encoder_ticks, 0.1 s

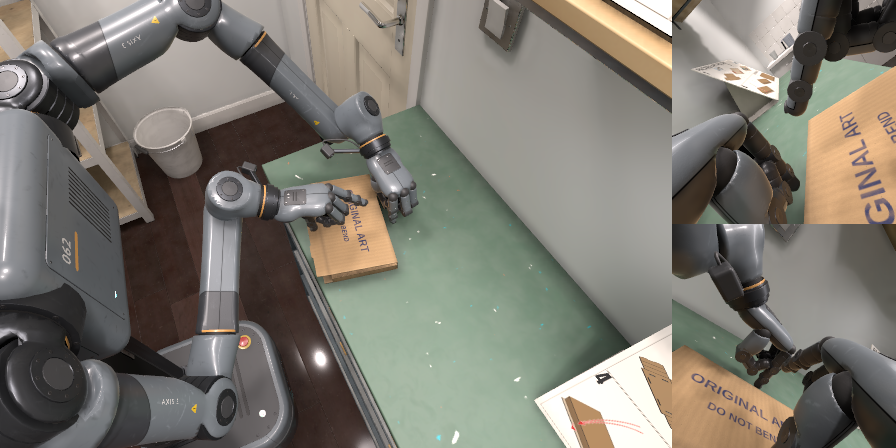R joints 17 5 -61 104 -49 -94 74, 493 29 77, 46 -14 -87, 83 -27 49, 71, tips 17 -13 122, 29 105 124, 6 43 75, -13 40 67. L joints 91 44 -126 80 32 32 54, 613 12 32, 6 -31 -95, -16 94 -31, 0, tips 23 -44 81, 24 -48 124, 6 -44 75, -13 -40 67. Torso joints 654. Base. Camera 368 -411 756, 14 53 -84, 93 -36 -6
2237,2106,1356,3237,1491,974,2894,71,17,-13,122,29,105,124,6,43,75,-13,40,67,3081,2552,612,2961,2413,2415,2664,0,23,-44,81,24,-48,124,6,-44,75,-13,-40,67,654,0,0,2048

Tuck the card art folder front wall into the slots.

2231,2109,1354,3232,1496,982,2896,72,17,-13,122,29,105,124,6,43,75,-13,40,67,3081,2551,612,2961,2413,2415,2664,0,23,-45,81,24,-46,123,6,-43,75,-13,-40,68,654,0,0,2048
